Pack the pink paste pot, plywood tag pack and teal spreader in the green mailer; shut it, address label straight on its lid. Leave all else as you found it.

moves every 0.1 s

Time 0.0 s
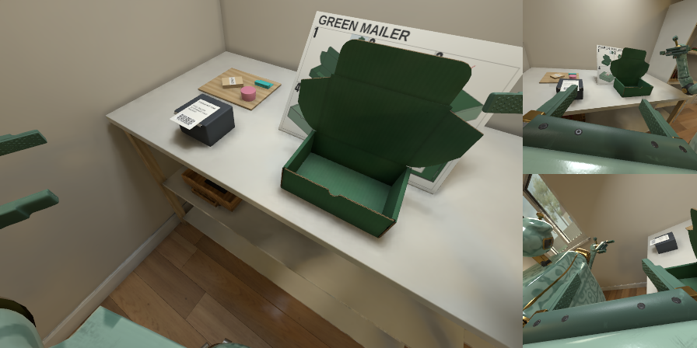C551 R561528287401507514516533593110e612584238 L432553296581507558557507418110e398587204

hold
hold
L498499502
L497498505e496503509
L495497508500501499500e494506515
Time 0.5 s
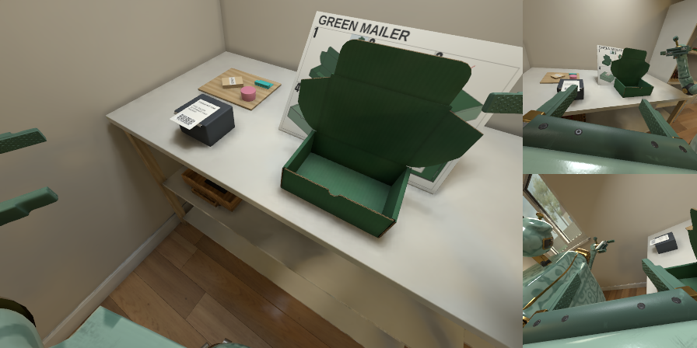C551 R561528287401507514516533593110e612584238 L431552298581507558557507418110e397587206

L493495511e491506520
R500499499 L490492515499501499500e489507526
L489489519499500498500e488507532
L487485525500499496500e487506536
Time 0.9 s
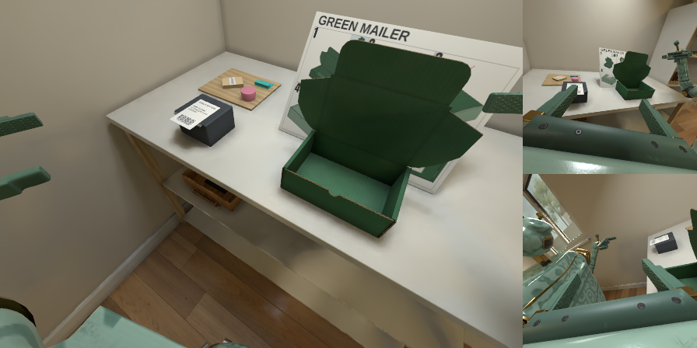C551 R561528287401507514516533593110e612584238 L427549304582506556556505417110e393590217

L485479532500498494500e486504541
L484470539501496490500e486502546
L485461545503494485500
L489456548505494481500
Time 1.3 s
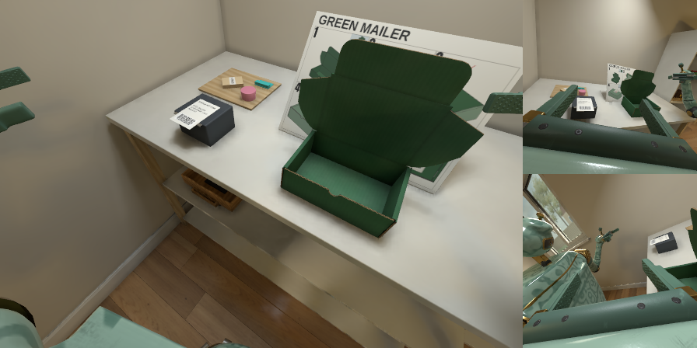C551 R561528287401507514516533593110e612584238 L421539318580496559559499419110e387591237

L496457544508496479500e498500541
L503462538510497478500e502501532
L506468535509497478500e505502528
L508473535508497478500e507503528
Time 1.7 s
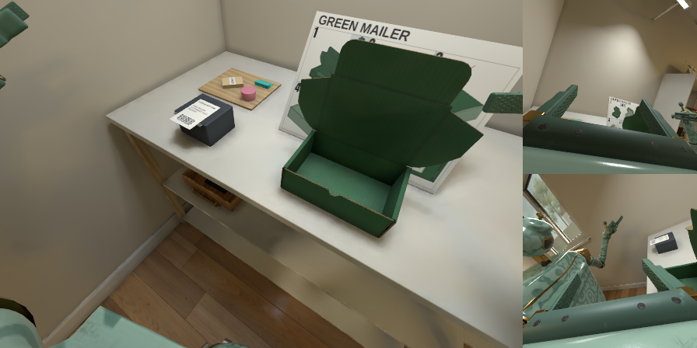C551 R561528287401507514516533593110e612584238 L421520339570462560561488421110e386590253

L508477536506496477500e507502527
L508479539503495477500e507500529
L512482540500496477500e508497533
L520483539497498479500e509493536
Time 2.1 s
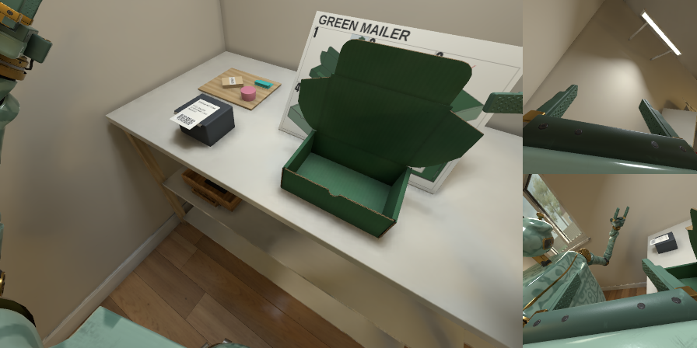C551 R561528287401507514516533593110e612584238 L426510356550438560558472423110e389589267

L527486539494500482500e509489538
L533489539492501486500
L537497540488500491500e506480536
L539504540484499496500e503475533
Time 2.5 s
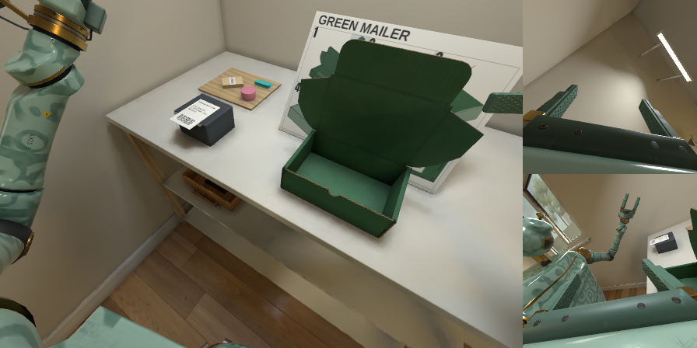C551 R561528287401507514516533593110e612584238 L439505373537436567549452427110e393583284

L539514539481498501500e503473529
L538523536479496506500e502472526
L535531532477495511500e500470523
L529539529476495515500e498469519
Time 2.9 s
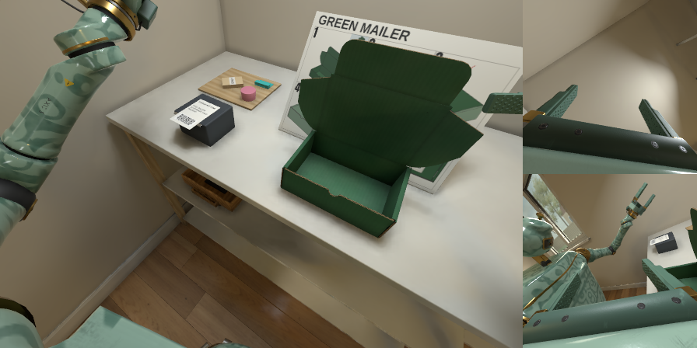C551 R561528287401507514516533593110e612584238 L456514390537462585557437447110e395572296

L521543524476494518500
L512545517477494520500
L503546511477494523500e494468508
L493544505477495524500e493468505
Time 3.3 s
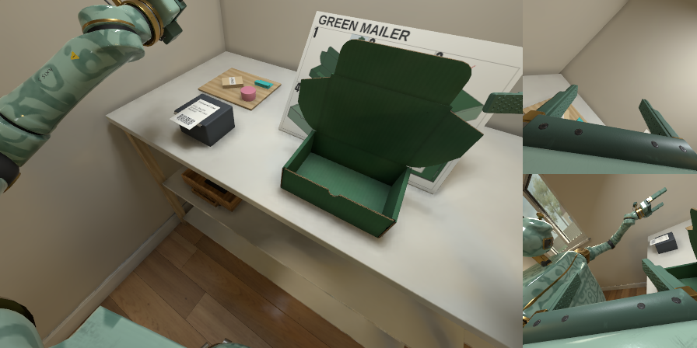C551 R561528287401507514516533593110e612584238 L461533399533503594578443474110e394559302

L484539498478496523500e492470502
L479536493479496522500e491473499
L475533491480497520500e492476498
L473529488481498518500e492480496
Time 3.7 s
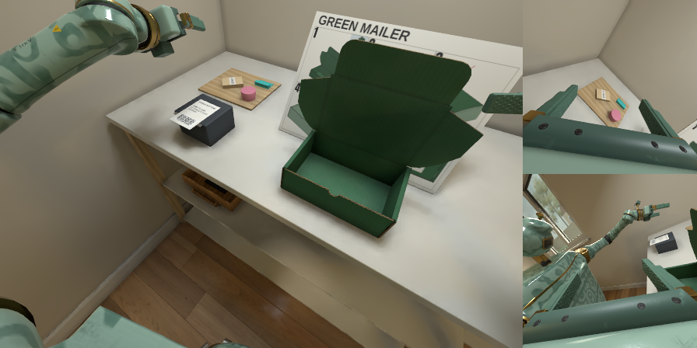C551 R561528287401507514516533593110e612584238 L452549397520541589594468494110e390547301

L472526485482499516500e493484495
L473523484483499514500e494485495
L475520484485500512500e494487495
L478516485487500510500e495490496
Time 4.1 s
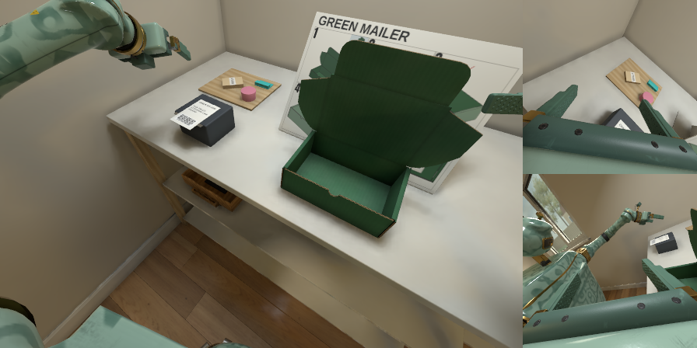C551 R561528287401507514516533593110e612584238 L441560391507564577599489500110e386541299

L482513487489500508500e496493496
L485509488491500506500e497494497
L489506490493500504500e498495498
L493504494495500503500
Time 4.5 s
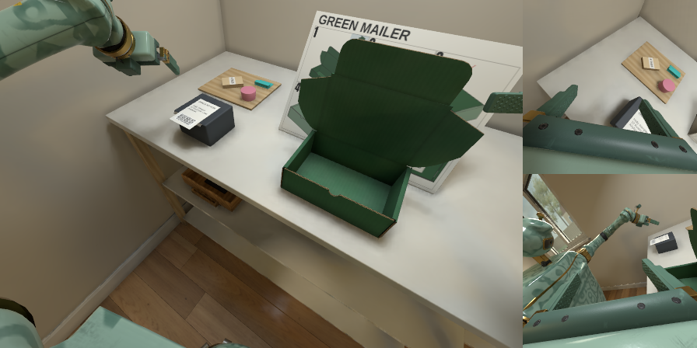C551 R561528287401507514516533593110e612584238 L434565385500574567600499501110e385538297

L497501497
L499500499
hold
hold
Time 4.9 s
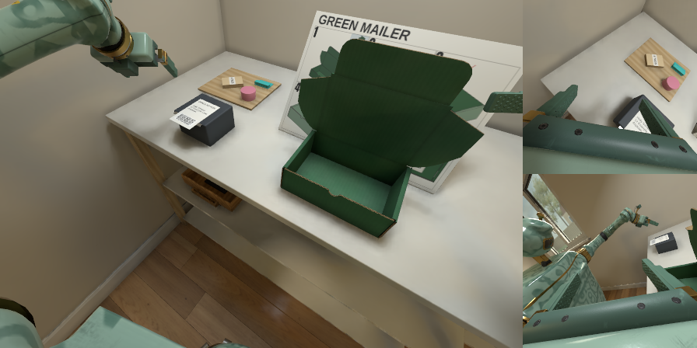C551 R561528287401507514516533593110e612584238 L433565385499576565600500501110e385538297

hold
L500499499
hold
L500499499
hold
L500498499
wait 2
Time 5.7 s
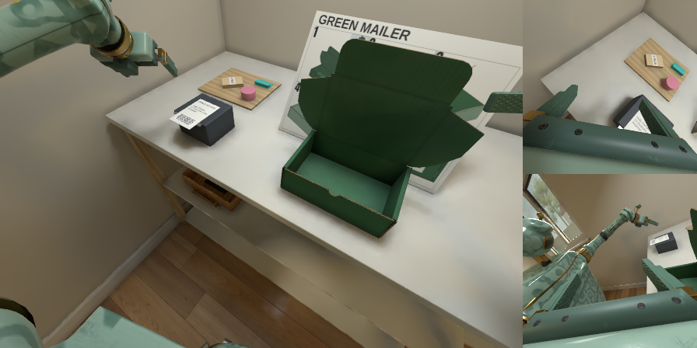C551 R561528287401507514516533593110e612584238 L433565385500576565600500501110e385537297

L499500499
B500504493
B500512480
B500522465
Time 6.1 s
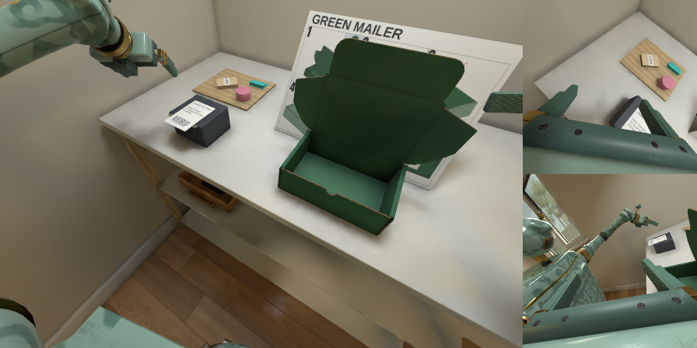C551 R561528287401507514516533593110e612584240 L433565384499576566600500501110e384537295

B501529452
B501535441
R500500500 B502540434
B502543430
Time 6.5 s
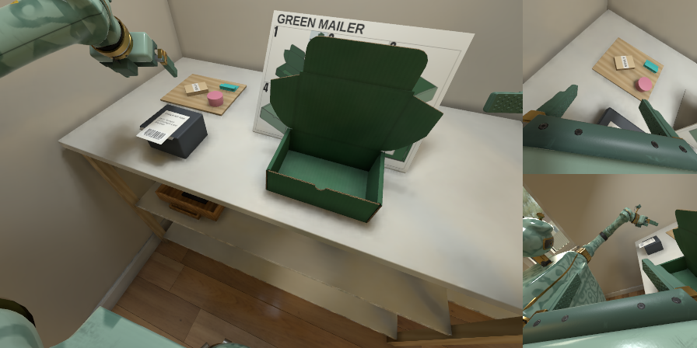C551 R561528287401507514516533593110e613584241 L433565385499576566600500501110e384538293

B502543430
B502541433
B501536441
B501530450
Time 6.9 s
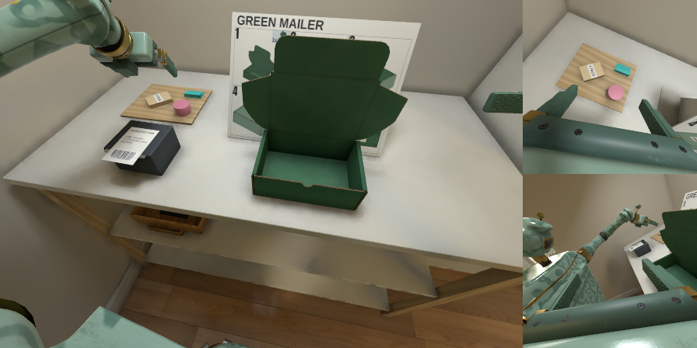C551 R561528287401507514516533593110e612584240 L433565384500576565600500501110e384537294

B501522464
B500513479
hold
hold
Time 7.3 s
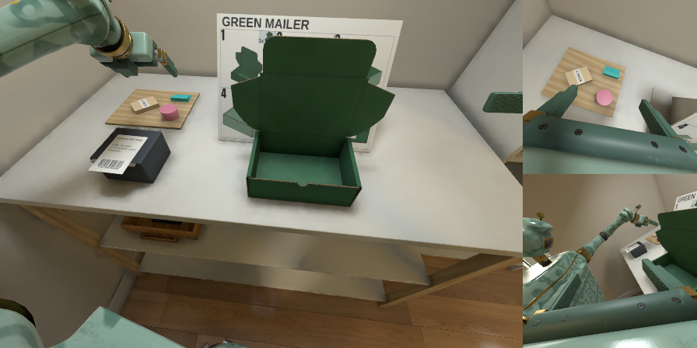C551 R561528287401507514516533593110e612584238 L433565385499576565600500501110e384537297

hold
hold
hold
hold
hold
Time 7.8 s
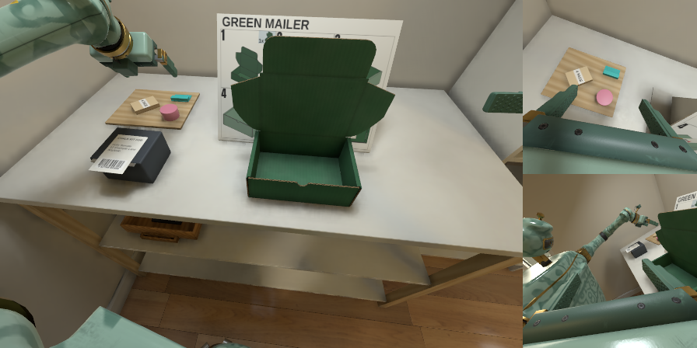C551 R561528287401507514516533593110e612584238 L433565384499576565600500501110e384537297

hold
R499499499
R498497500502499501500
R496493501504499502500e501497502
R493489502506498502500e503494502
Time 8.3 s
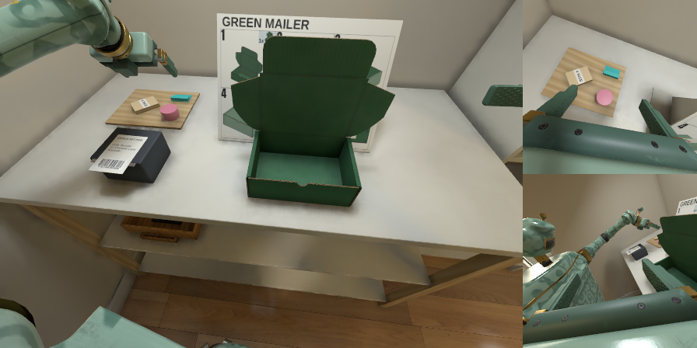C551 R560526287401505513514529595110e612583239 L433565384499576565600500501110e384537297

R491485501508498503500e503493504
R489482502510497505500e503493505
R488478503512497507500e504492506
R487474504512498508500e504490507
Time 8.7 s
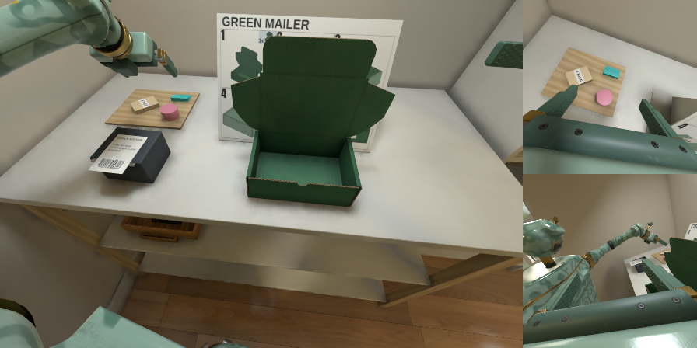C551 R555517289401495509508515599110e613579241 L433565384499576565600500501110e384537297

R485471504513498510500e504488507
R484468505513498512500e504486507
R485466507512500513500e504485508
R486464511511502514500e505484508
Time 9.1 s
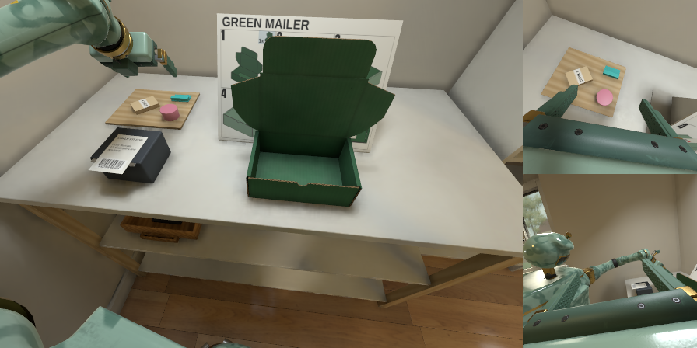C551 R548503292403477504505497600110e615573245 L433565384499576565600500501110e384537297

R487463515509504516500e505482507
R489464519507507516500e505481506
R491467524504510516500e505480506
R494471532501513515500e506479506
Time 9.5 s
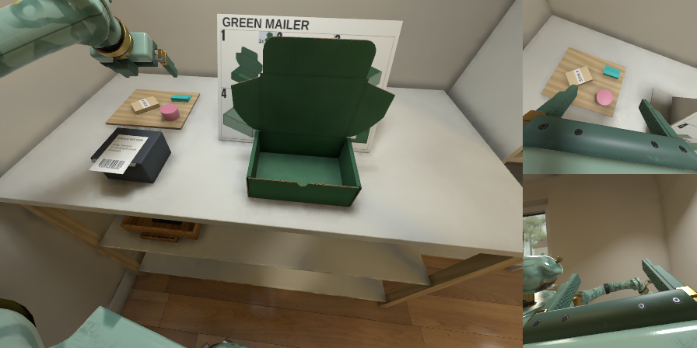C551 R543488301412455511517491598110e617564249 L433565385499576565600500501110e384537297

R497476540498517513500e506478505
R500483547494521512500e505477504
R504489552490523510500e505475503
R509495555485523508500e504473504
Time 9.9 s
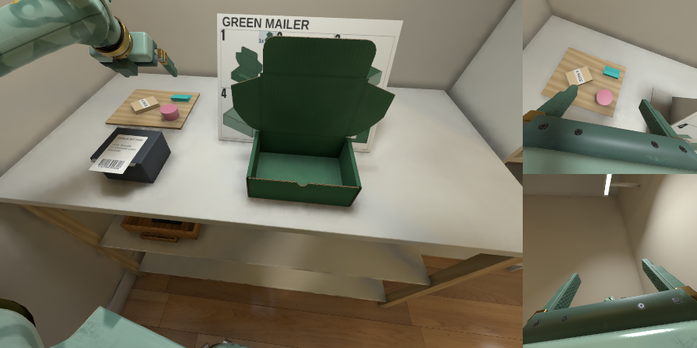C551 R543482323428445542546506588110e619554251 L433565385499576566600500501110e384537297

R513500555481522507500
R513506551478520505500e501472505
R514512547475518504500e500470504
R514522543473517501500e499470503
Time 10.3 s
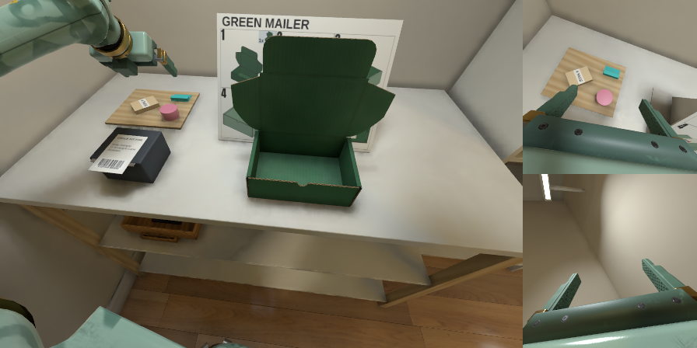C551 R548484343446457572565532568110e619542253 L433565384499576566600500501110e384537297

R515529537472517498500e498471503
R516536529471517495500e498471501
R516540521471516492500e498471499
R517541512471514490500e497471499
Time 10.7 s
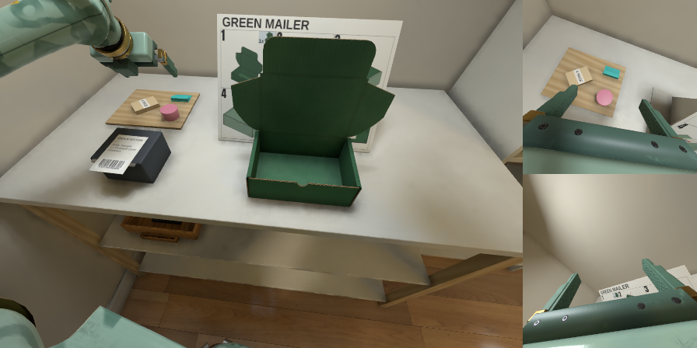C551 R556502357467501595583549528110e618530254 L433565385499576565600500501110e384537297

R519543504471513489500
R520541496472511488500
R519537488473509488500
R519532482474507488500
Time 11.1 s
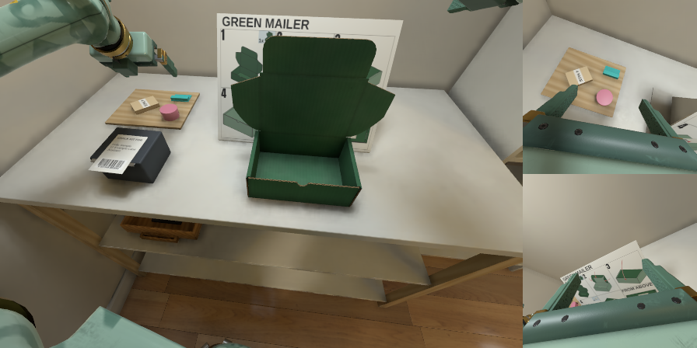C551 R565519355486543589593538496110e617519253 L433565384500576566600500501110e384537297

R519528479475505488500
R517524477477504489500e496478495
R516519475479503490500e495479494 Le500500500
R515514474481502491500e496483495
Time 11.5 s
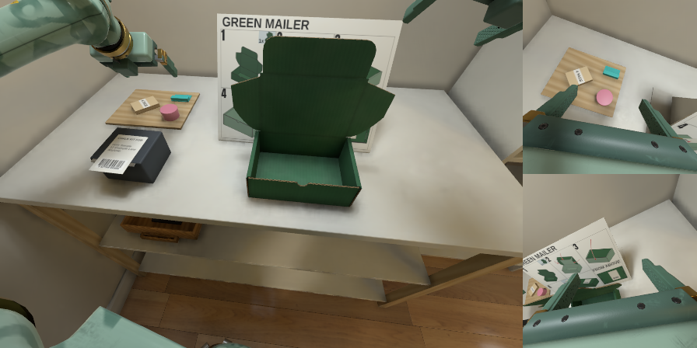C551 R573529344500571571597518481110e616510250 L433565385500576565600500501110e384537297

R513511477483501492500e496486496
R511507479485500493500e495486497
R508505481488500495500e497489496
R506503484490500496500
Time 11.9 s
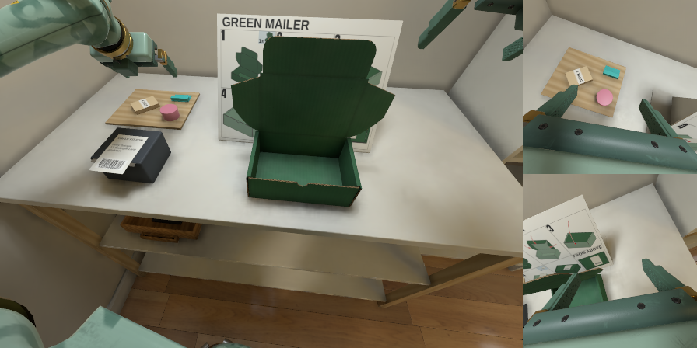C551 R578533336508583555598505479110e615505248 L433565385500576565600500501110e384537297

R505502487492499497500
R504502491494499498500
R502500495497500498500
R500499498
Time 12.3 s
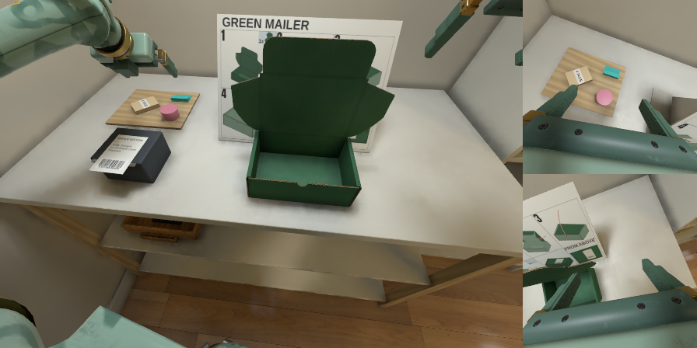C551 R579534333511587549598500479110e614504248 L433565385499576565600500501110e384537297

hold
hold
hold
R500501500 L500500500
Re500497499 L500501500e500496499
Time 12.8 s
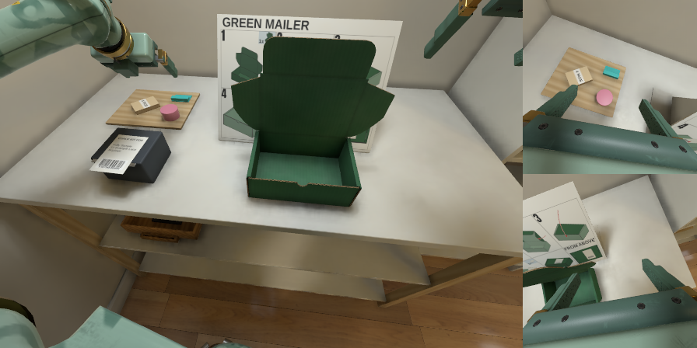C551 R579534333511587549598500479110e614504248 L433566385500576565600500501110e385538297

Re500493497 Le500491498
Re500492497 Le501488497
Re500492497 Le501487496
Re500491497 Le501486496
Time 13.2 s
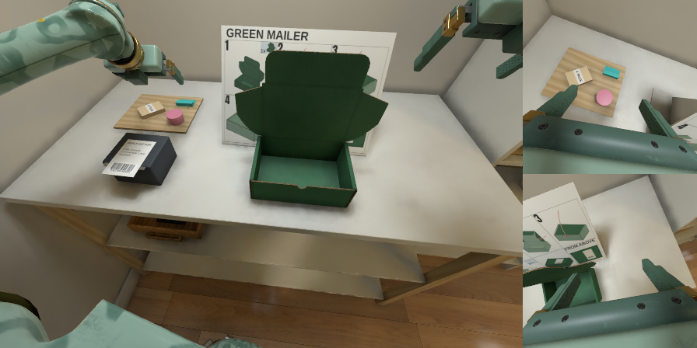C551 R581541337511587549598500479110e615508251 L434573389500576566600500501110e386540299

R500501499e500491497 L500500499e501487497
Re500492497 Le501489497
R500499499 L500499499
R500498499e499495498 L500498499e500493499
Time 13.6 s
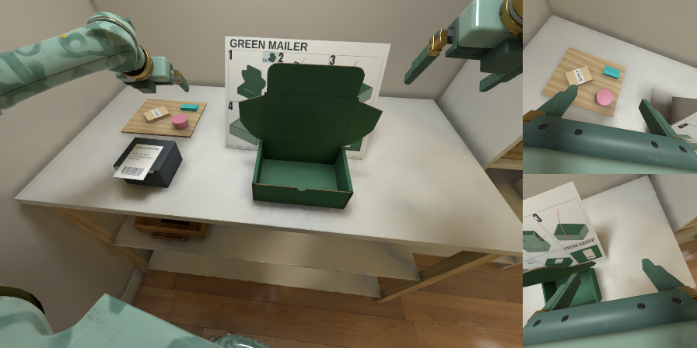C551 R582547339511587549598500479110e616510253 L435579391499576565600500501110e388542301

Re500497499 Le500495499
hold
hold
hold
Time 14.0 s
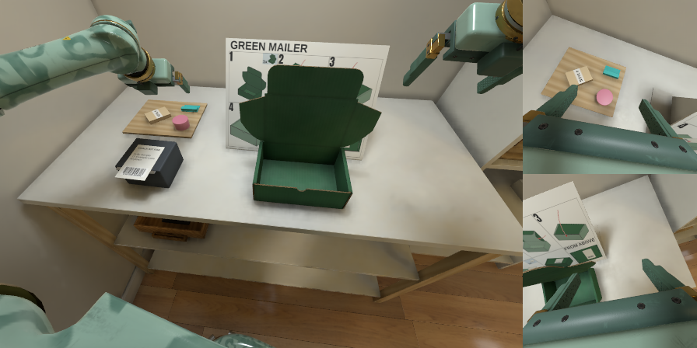C551 R582548340511587549598500479110e616511253 L435580392500576565600500501110e388542301

hold
L499511500500500500464
L499524501500499500500
L499534502
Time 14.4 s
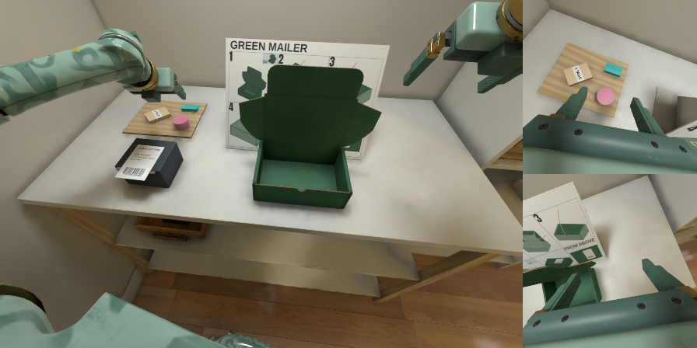C551 R582548340511587549598500479110e616511253 L435587392499576565600500502074e388543302

L499538503500499500500
L498535506
L499529509
L499522511
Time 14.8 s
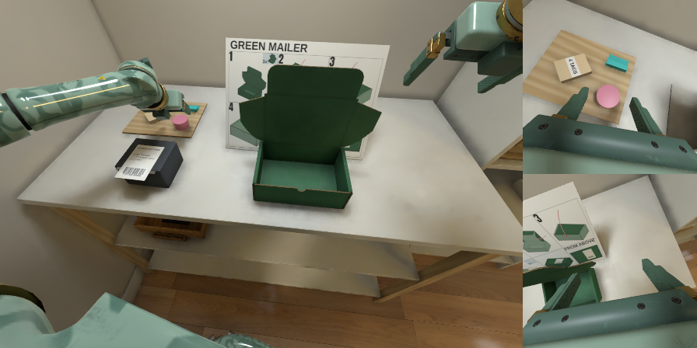C551 R582548340511587549598500479110e616511253 L435602396499576565600500503074e391548303

L500517511
L500509506
hold
hold
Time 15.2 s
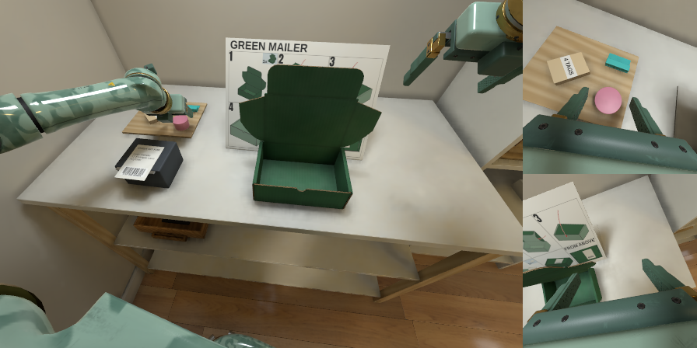C551 R582548340511587549598500479110e616511253 L435606398499576565600500503074e393550305

L499505502
L499513505
L500515504
L500512500
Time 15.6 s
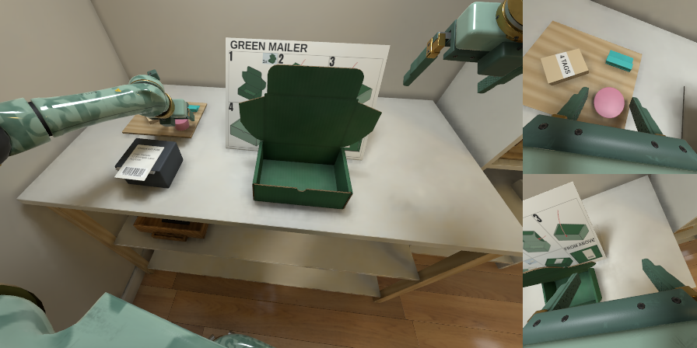C551 R582548340511587549598500479110e616511252 L435611400499576565600500503074e395552306

L500506499
hold
hold
hold
L500499499500499500460
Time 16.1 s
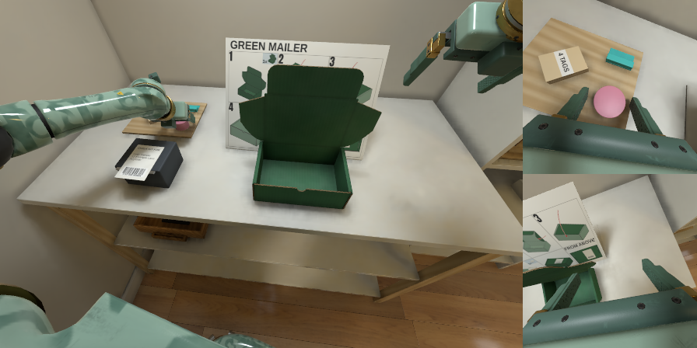C551 R582548340511587549598500479110e616511253 L435612400499576565600500503074e395553306

L500499499500499500460
L500499500500500500460
L500499500500500500490
L500499499500500500490
L500499499500500500490
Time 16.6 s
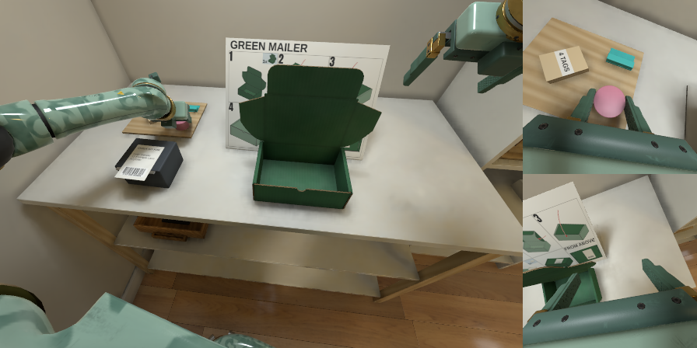C551 R582548340511587549598500479110e616511253 L435612399498576565600500503050e395553306

hold
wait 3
L500484497
L501469492
L504459484501501500500
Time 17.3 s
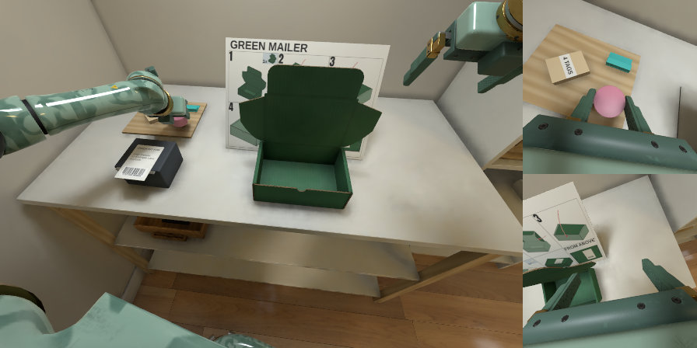C551 R582548340511587549598500479110e616511252 L435606398498576565600500503050e393551305

L509459476
L517469466501502500500
L523482458501502500500
L526490454502502501500e491493492
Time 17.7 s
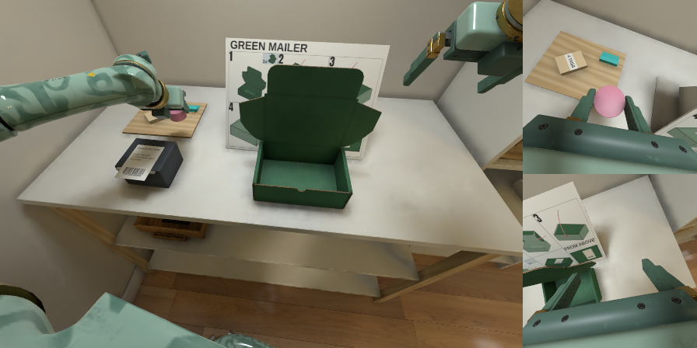C551 R582548340510587549598500479110e616511253 L441593384500574567600500501050e387546300

L527494453502502500500
L528495453502502500500
L529496453501502500500
L533497457501502500500
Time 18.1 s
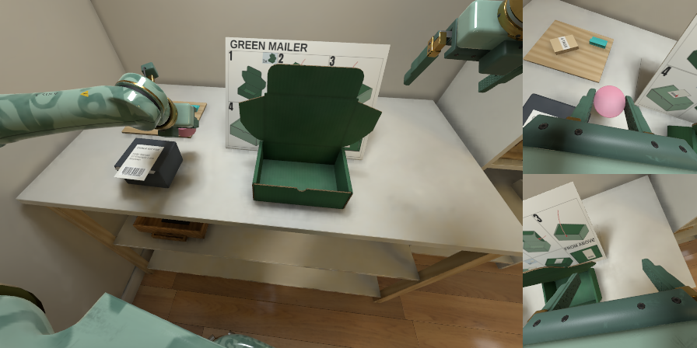C551 R582548340511587549598500479110e616511253 L453590363502572569600500498050e385545298

L539498462501502500500
L545499472500502500500
L550500481
L554501488499501500500e550506535
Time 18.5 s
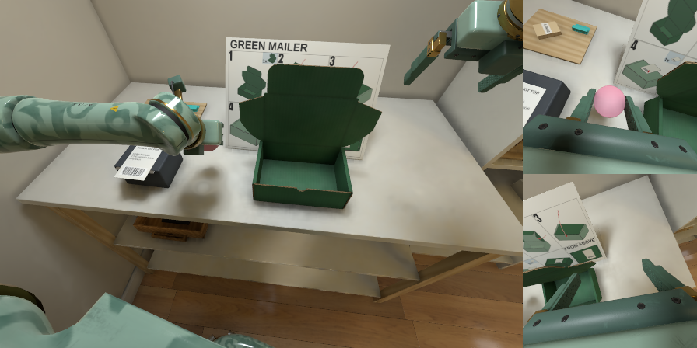C551 R582548340511587549598500479110e616511253 L472589351503572570600500495050e398549309

L555502494499502500500e553504530
L555502496499502500500e554503525
L555502496498502500500
L554501496
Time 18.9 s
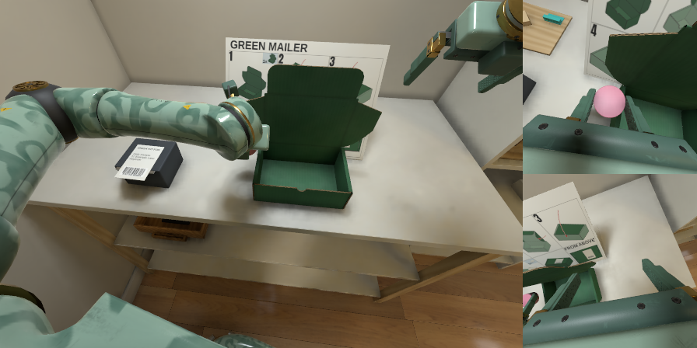C551 R582548340511587549598500479110e616511253 L496591349504573568600501493050e422550321

L554501496499502500500
L554502496499502499500
L553502496499502499500
L553501496
